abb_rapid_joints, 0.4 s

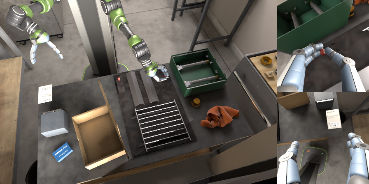R joints 5 -26 137 48 -97 71, 373 -143 219, 48 13 -87, 26 -97 0, 126, tips 0 -75 146, 12 74 147, -12 74 147. L joints 35 -19 100 -5 -33 110, 348 523 62, -2 79 -62, 93 -21 -29, 6, tips 0 13 145, 12 -8 145, -12 -12 147. Torso joints 734. Base. Camera 1009 386 982, -50 -2 -86, -5 100 0
T_ROB_R: MoveAbsJ [5.4,-25.7,137.4,47.8,-96.8,71.1], vmax, fine, tool0;
T_ROB_R: g_MoveTo 126.1;
T_ROB_R: Set_thumb [0.0,-74.9,145.6];
T_ROB_R: Set_index [11.5,73.7,146.7];
T_ROB_R: Set_middle [-11.5,73.7,146.7];
T_ROB_L: MoveAbsJ [34.5,-18.7,100.2,-5.4,-33.1,110.3], vmax, fine, tool0;
T_ROB_L: g_MoveTo 5.7;
T_ROB_L: Set_thumb [0.0,12.9,145.2];
T_ROB_L: Set_index [11.5,-7.6,145.2];
T_ROB_L: Set_middle [-11.5,-12.2,147.2];
Set_torso [734.1];
Set_base [0.0,0.0,0.0];

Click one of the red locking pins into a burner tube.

T_ROB_L: MoveAbsJ [34.4,-19.2,103.4,-5.3,-35.8,110.1], vmax, fine, tool0;
T_ROB_L: g_MoveTo 0.0;
T_ROB_L: Set_thumb [0.0,9.5,144.2];
T_ROB_L: Set_index [11.5,-6.7,145.2];
T_ROB_L: Set_middle [-11.5,-5.2,145.2];
Set_base [0.0,-0.1,0.0];
